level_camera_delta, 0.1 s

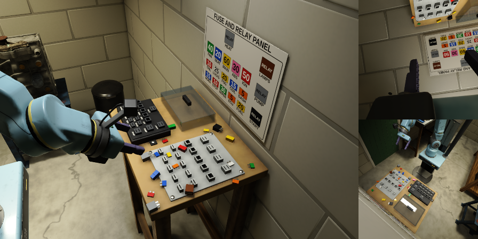R -89 402 401, 67 65 37, -49 0 87, 72. Base. Camera 1509, 0 63 78, 100 0 0

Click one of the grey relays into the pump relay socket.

R500524500 B500500500
